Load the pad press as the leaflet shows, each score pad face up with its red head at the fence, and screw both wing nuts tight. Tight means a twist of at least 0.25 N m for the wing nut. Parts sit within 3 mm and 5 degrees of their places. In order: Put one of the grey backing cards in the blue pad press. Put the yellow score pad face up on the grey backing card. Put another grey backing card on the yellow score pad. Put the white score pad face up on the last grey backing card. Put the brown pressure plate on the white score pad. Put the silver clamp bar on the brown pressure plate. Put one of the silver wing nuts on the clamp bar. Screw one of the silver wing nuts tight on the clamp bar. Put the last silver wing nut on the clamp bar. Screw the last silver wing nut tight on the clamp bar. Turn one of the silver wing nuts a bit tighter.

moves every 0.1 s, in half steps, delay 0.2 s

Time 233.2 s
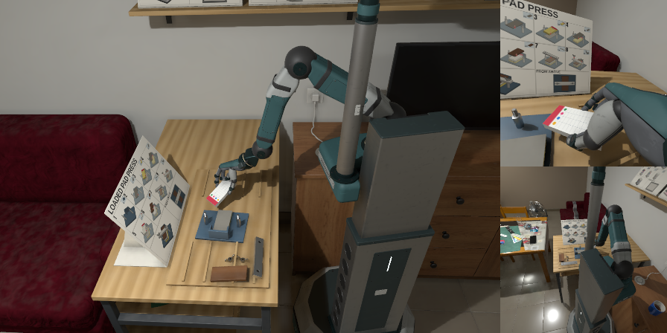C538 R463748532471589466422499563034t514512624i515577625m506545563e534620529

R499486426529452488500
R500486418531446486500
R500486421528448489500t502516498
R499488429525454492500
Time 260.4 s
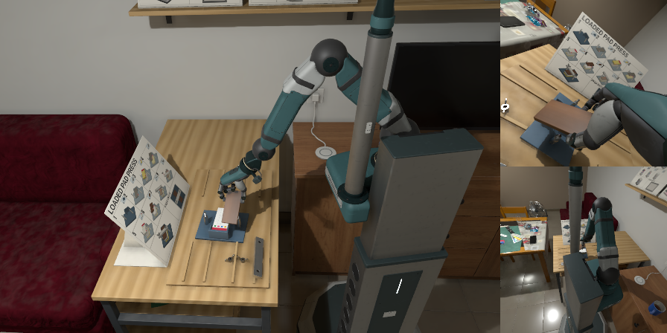C538 R474733501500600492401501516033t516513624i515577625m506544563e549605500

B523500523
B512500512
R502498499
hold
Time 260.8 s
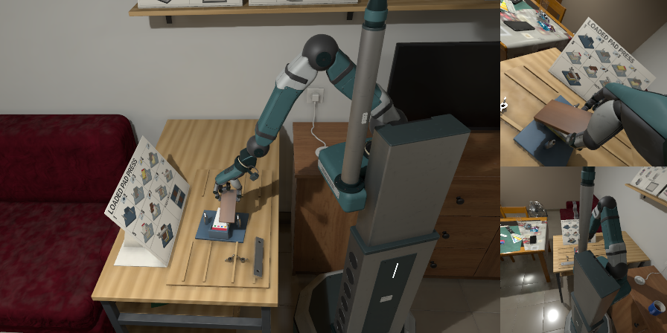C538 R471733502501600492400501507033t516513624i515577625m506544563e545605510

hold
hold
hold
R500500500
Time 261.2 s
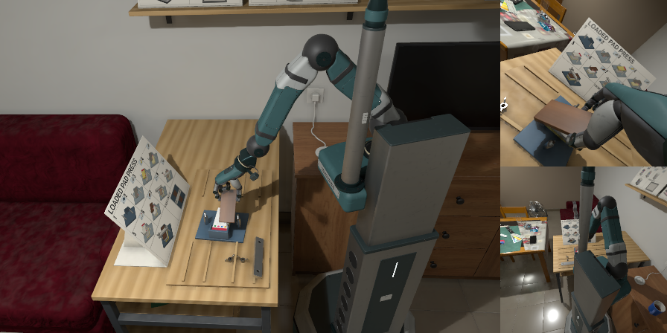C538 R471733502501600492400501507033t516513624i515577625m506544563e545605510

hold
hold
hold
R494508508
R489518518501502502500
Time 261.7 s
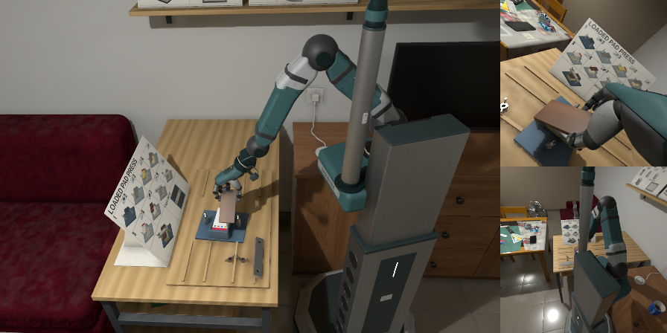C538 R471733501501600492400501506033t516513624i515577625m506544563e545605510

R481530530503504503500
R475538538503504503500
R478534535503504503500
R485524526503502503500
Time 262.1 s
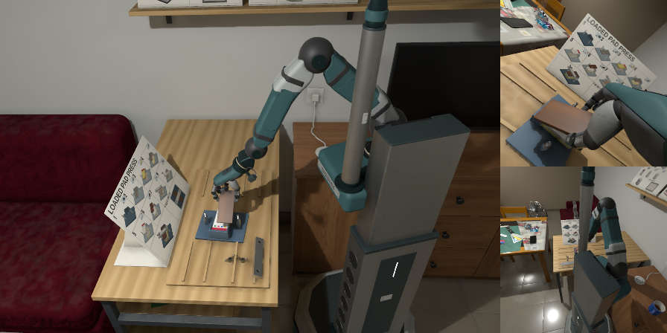C538 R468737505500600493400500508033t516513624i515577625m506544563e541608511

R493512514
hold
hold
hold
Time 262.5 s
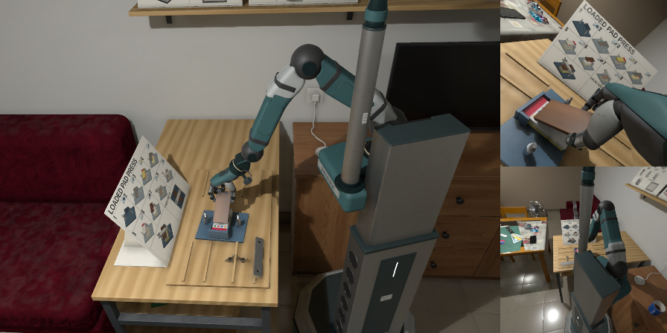C538 R465743510498600494400499509033t516513624i515577625m506544563e537613514

hold
R503500503497504500500
R504504505494508500500
R505506503493512501500
R505506503493512501500
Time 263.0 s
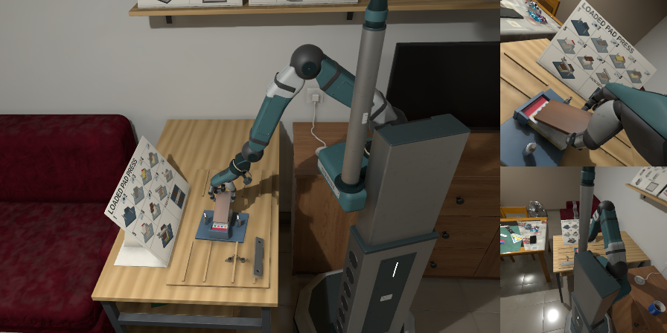C538 R465743511498600493401499511033t516513624i515577625m506544563e537613514

R503504497494508500500
R501502492496504501500
R501500492
hold
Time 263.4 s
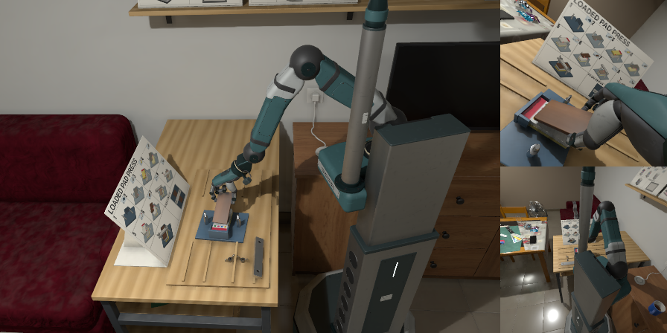C538 R466744510497599488402499518033t516513624i515577625m506544563e536614514

R504498499
R504498499500498500500
R499498493502496499500
R494498487502494499500
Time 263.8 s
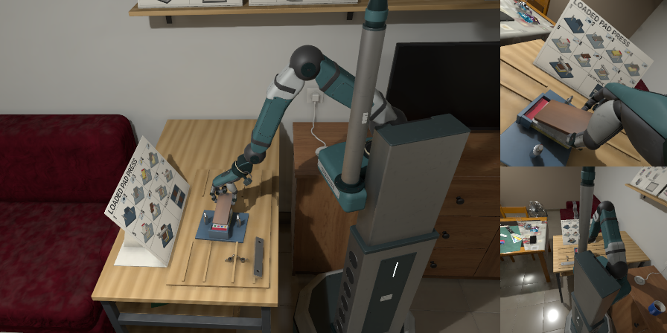C538 R466744510496599488402499518033t516513624i515577625m506544563e536614514

R491498484504490499500
R491498481506488500500
R492504485503492500500
R495512491502496499500
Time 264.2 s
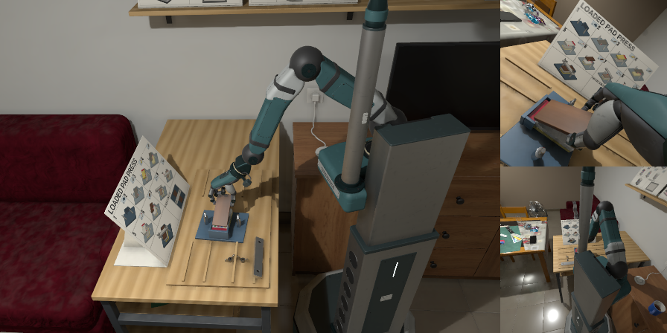C538 R465744507498600491401499512033t516513624i515577625m506544563e536614512

R497522500
R501528507t500521497m500501500
R502528511501500502500
R502530509
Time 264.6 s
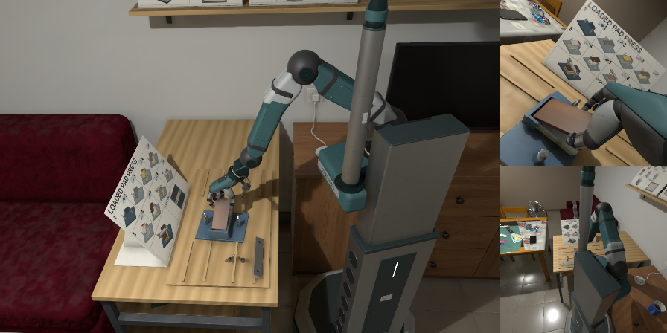C538 R464748506499600492401500510033t516513624i515577625m506544563e534617512

R501530507
R501530504
R501522502
R502516499
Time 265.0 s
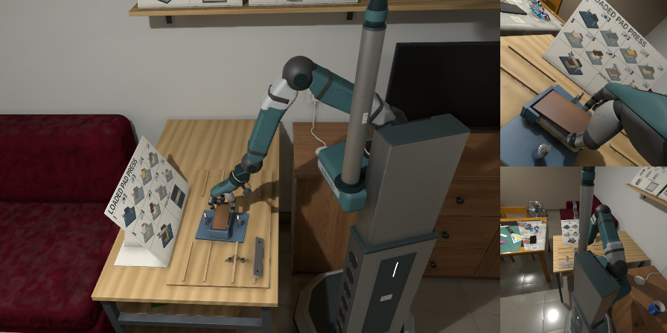C538 R464754508498600492401499510033t515513624i515577625m506545563e531621512

hold
R500502500
hold
hold
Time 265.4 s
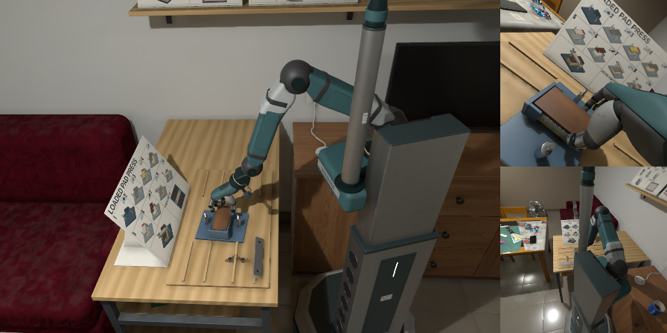C538 R464757507498600492401499510033t515513624i515577625m506545563e529624512

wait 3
R501500502
hold
hold
Rt500511499i501490499
Rt499500500i500499500
Rt500498500i500502500
Rt500496500i500504500
Rt500495500i500506500m500499503
Rt500496500i500506500m500500506
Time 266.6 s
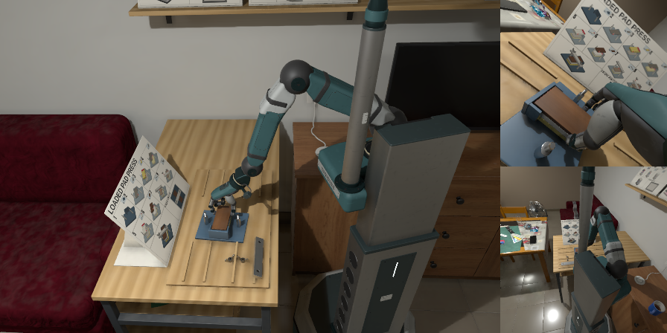C538 R464757508498600492401499510036t515511624i515578625m506545563e529624512

Rt500499500i500504500m500500506
Rt500501500i500501500m500500506
R500498500t500502500m500499505
R501492502m500499504
